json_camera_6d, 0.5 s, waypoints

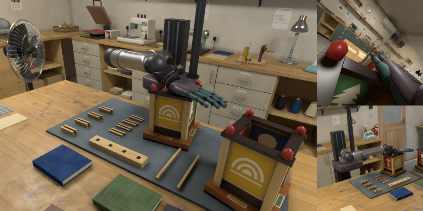R 138 29 727, 30 95 10, 68 -14 -72, 30, tips 56 104 75, 27 143 97, 5 154 102, -17 145 97, -40 123 85. Base. Camera 493, 5 -90 -44
{"arm": {"position": [0.138, 0.029, 0.727], "rotation": [0.667, -0.281, 0.690, 0.684, -0.137, -0.716], "gripper": 0.030, "thumb": [0.056, 0.104, 0.075], "index": [0.027, 0.143, 0.097], "middle": [0.005, 0.154, 0.102], "ring": [-0.017, 0.145, 0.097], "little": [-0.040, 0.123, 0.085]}, "base": [0.000, 0.000, 0.000]}

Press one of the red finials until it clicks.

{"arm": {"position": [0.139, -0.002, 0.723], "rotation": [0.666, -0.297, 0.684, 0.676, -0.147, -0.722], "gripper": 0.029, "thumb": [0.056, 0.104, 0.075], "index": [0.027, 0.142, 0.098], "middle": [0.005, 0.153, 0.102], "ring": [-0.018, 0.145, 0.097], "little": [-0.040, 0.123, 0.085]}, "base": [-0.001, 0.001, 0.000]}
